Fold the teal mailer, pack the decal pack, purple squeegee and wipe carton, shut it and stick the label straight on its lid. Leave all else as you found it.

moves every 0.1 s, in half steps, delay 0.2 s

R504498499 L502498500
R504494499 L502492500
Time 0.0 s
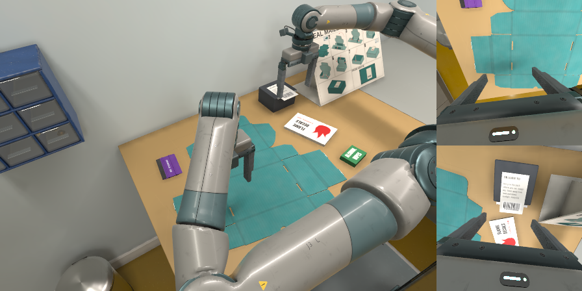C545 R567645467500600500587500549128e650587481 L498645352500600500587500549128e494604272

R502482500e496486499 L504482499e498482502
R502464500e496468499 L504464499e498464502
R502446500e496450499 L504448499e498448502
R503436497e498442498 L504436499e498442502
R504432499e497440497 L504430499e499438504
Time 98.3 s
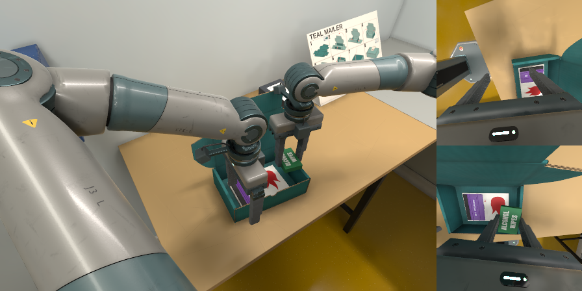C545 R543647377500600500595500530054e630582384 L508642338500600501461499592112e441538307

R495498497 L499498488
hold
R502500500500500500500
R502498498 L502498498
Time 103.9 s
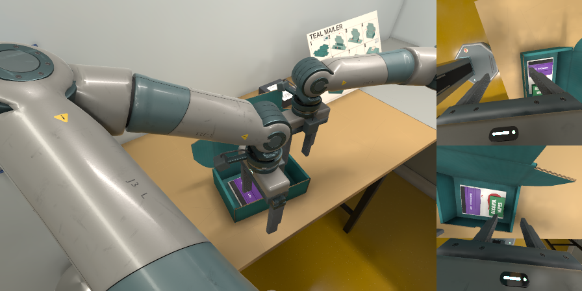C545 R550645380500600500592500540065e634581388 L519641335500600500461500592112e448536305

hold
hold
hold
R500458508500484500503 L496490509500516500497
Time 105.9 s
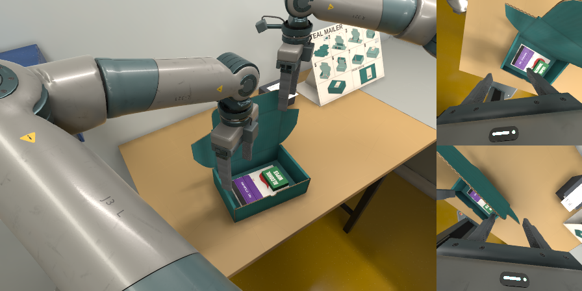C545 R544611404501600498545501589079e626560387 L506627353501600499553500585097e443538300

L482474530502546502497
L482474528500546502500
L482474528500544500497
L480476529500544500500
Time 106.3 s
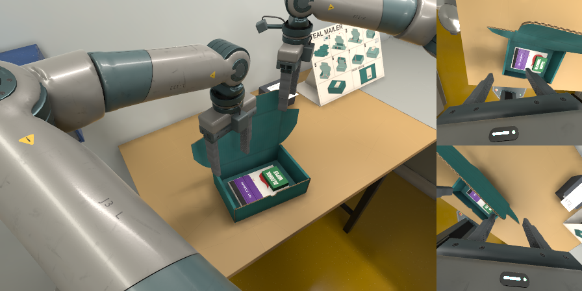C545 R545611404501600498545501589079e626560387 L502623359501600499575500566091e443538299

L480476529500544500500
L480478529500546500500
L482478528500546500497e506504511
L480480529502546500500e506504511
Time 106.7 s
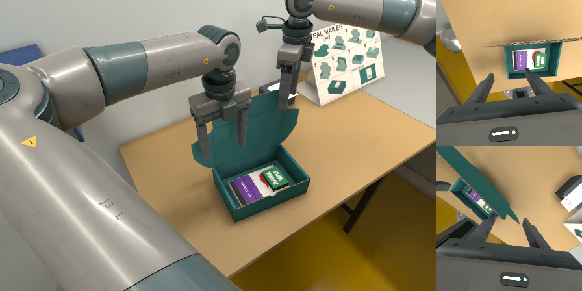C545 R545611404501600498545501589079e626560387 L498618365501600499592500539088e443540301

L480480531502546500497
L478482531502544502500
L478484531500544502500
L476484532500544500500
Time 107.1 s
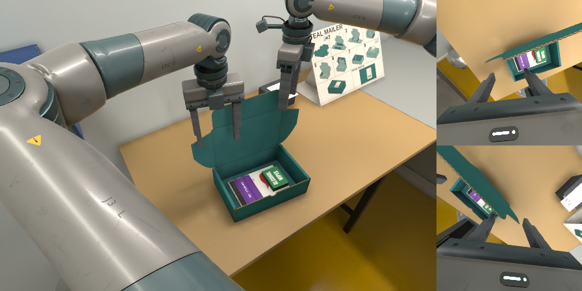C545 R545611404501600498545501589079e626560387 L494615370501600499599499515082e444540302

L478484531500546500497
L478486531500546500500
L480486529502542502500
L486490519502528500500
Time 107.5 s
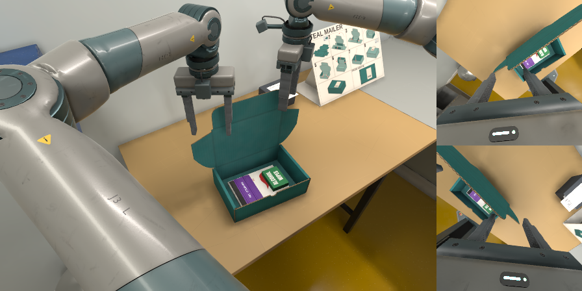C545 R545611404501600498545501589079e626560387 L490613376501600498599499487079e445542304

L493494508500514500500
hold
hold
hold
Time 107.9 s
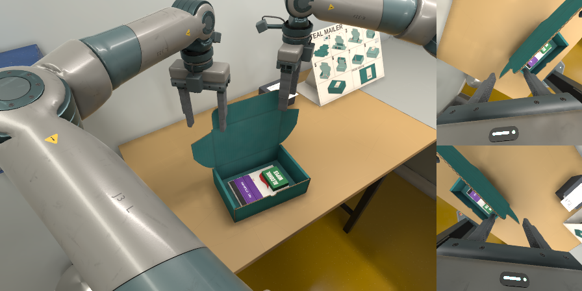C545 R545611404501600498545501589079e626560387 L487611380501600498596498471079e446543306

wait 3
L504496499
hold
hold
L502498498
hold
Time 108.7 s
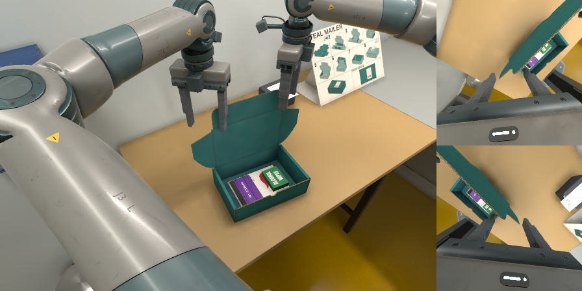C545 R545611404501600498545501589079e626560387 L488611380501600498596499471079e446543306

R502506498 L502506498e502500502
R502542498 L502544498
R503582497500500500492 L503582495500500500491
R503594497500502500500 L501594496500498500500
R502578500500506500479 L502578500500496500471
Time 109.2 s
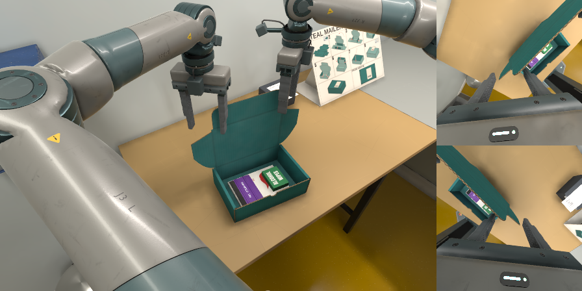C545 R545618404501600498545501589071e626564388 L488618379501600498596499471078e446546306

R502546498500510502500 L502546500502492502500
R502522498502514502492 L503522497502486502493
R503508495500522500500 L503506497502478502500
R503502493500530500500 L503502495500472500500e505496505
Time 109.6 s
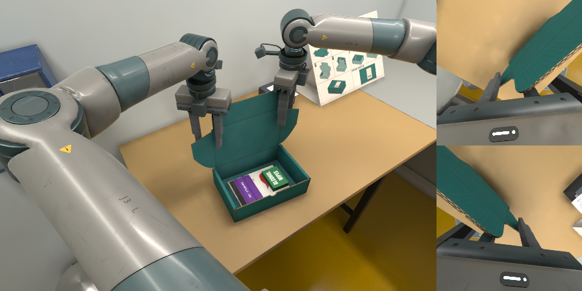C545 R545628404501600498549501587041e627570388 L488629380501600498597499474041e445551307

R503500493500536500500 L503500495500464500500
R503500493500540500496 L503498493500458500496
R504498491500544500500 L505498493500456500500
R504498491500546498497 L506498491500454500497
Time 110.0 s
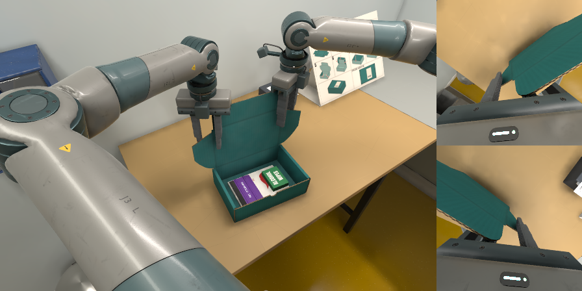C545 R545629403500600498564501577038e628571388 L488629379501600499600499492038e445550307

R504498491500546498500 L506498491500454500500
R502498489500546500492 L508498490500454500492
R503498487500540500500 L508498490498462500500
R501498484500530500490 L512498489498470500490
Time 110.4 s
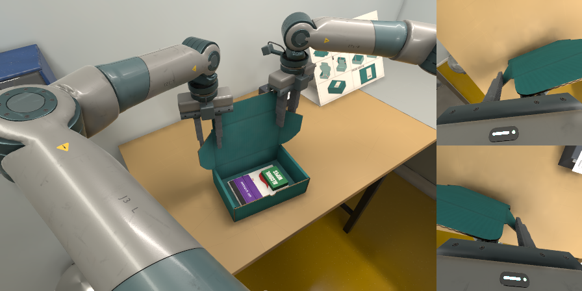C545 R545629402501600498583500556028e628571388 L489629378501600499598500520028e445549307

R501498484500520500500 L514498489500480500500
R496498482500514500491 L516498490500486500491
R494498483500512500500 L517496492500488500500
R498498488500514500494 L511496496500486500495e510492508
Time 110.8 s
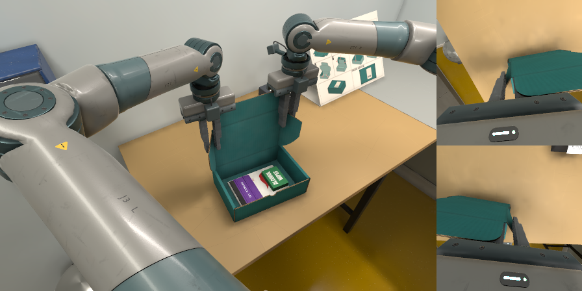C545 R545629400500600499591500541012e629571388 L491629377501600499593500537012e444549306

R496498489500516500495 L514496497500484500495
R501498494500516500500 L507498496500484500500
R499498494500512500500 L505496497500488500500
R501498494502506502500 L505498497502492502500
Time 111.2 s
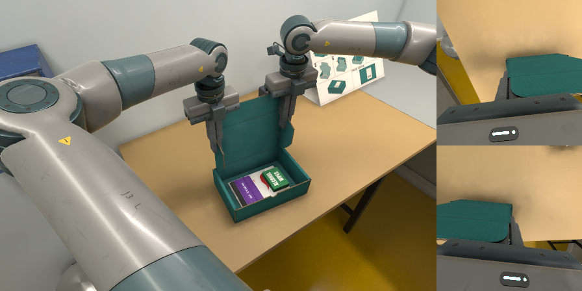C545 R544629398501600499595500532003e628571388 L493629376501600498589500546003e446547307

R505502485514504507500 L507502486516496507500
R510506471527502513500 L513506475529498512500
R515512464538502516500 L517512466538498516500
R516516462541500518500 L517516464541498518500
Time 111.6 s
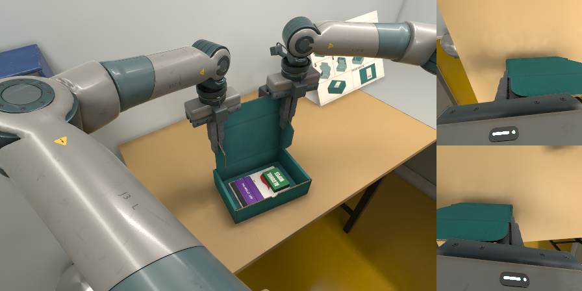C545 R544629397498600504596500529003e629570388 L493630375499600503588500548003e445546306

R515522464541500518500 L515520466541498518500
R513524467541500518500 L515524466541500518500
R514528468540500516500 L516528468540500516500
R512530471538500516500 L514530468538500516500
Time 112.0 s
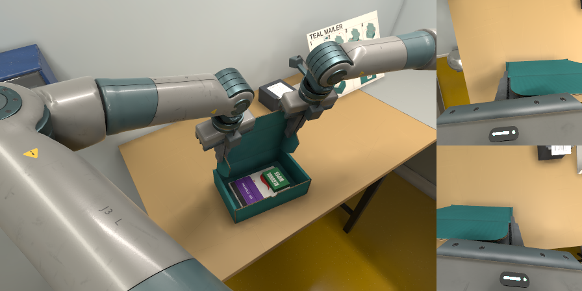C545 R547632390487595530595503530003e638571388 L496632369487595530588497548003e441544299

R513532473538500516500 L514532470538500516500
R511532475536500517500 L513532475536500515500
R508524482525502511500 L510524481522500510500
L506514491509498502500
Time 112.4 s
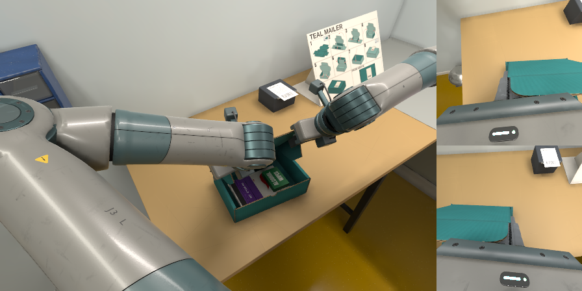C545 R549637385477582553595506532003e639576388 L498636364477581554589494546003e440548300

hold
hold
hold
L497502495496500499519e494494493
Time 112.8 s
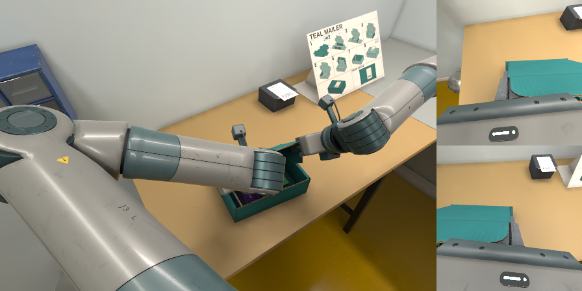C545 R550638384474576560595507531003e638580388 L499638362474575561588493546003e441554304

L496502489493500497500e491492488
L504506471484500493500e493484485
L516514450471500488500
L527520433462500484500
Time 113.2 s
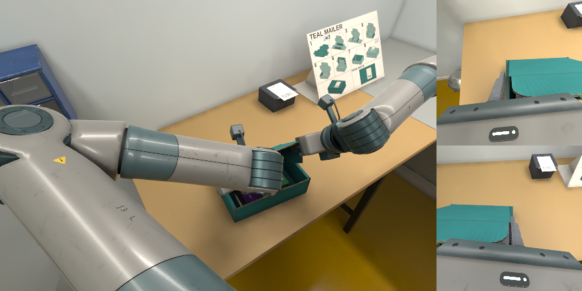C545 R550639383474576560595507531003e638580388 L498639361475577559588494546022e440553303

L530520428457500482500
L526516437464500485500
L512510448470500486500
L472504455471500488500
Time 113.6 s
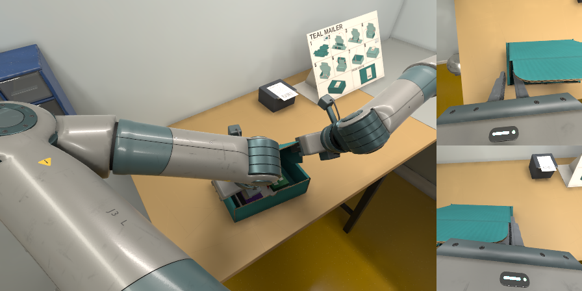C545 R550639383474576560595507531003e638580388 L503642350483590540588496548022e439550300

L434494457468500486500e448490411
L424486469472502485500e449490404
R500502498 L436476487481508486503
L444458514486520484500
